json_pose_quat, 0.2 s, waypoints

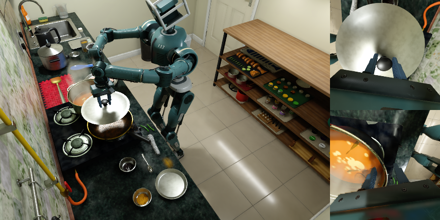R 493 -32 1083, -5 17 -98, -94 -33 -1, 47. L 574 261 1181, 9 5 -99, 100 1 9, 39. Base. Camera 705 1129 1992, -34 -60 -72, -87 49 0
{"right": {"position": [0.493, -0.032, 1.083], "rotation": [0.053, -0.812, 0.577, 0.070], "gripper": 0.047}, "left": {"position": [0.574, 0.261, 1.181], "rotation": [0.014, 0.703, 0.709, 0.048], "gripper": 0.039}, "base": [0.000, 0.000, 0.000]}

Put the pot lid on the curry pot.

{"right": {"position": [0.492, -0.029, 1.062], "rotation": [0.056, -0.812, 0.576, 0.073]}, "left": {"position": [0.574, 0.260, 1.182], "gripper": 0.000}}
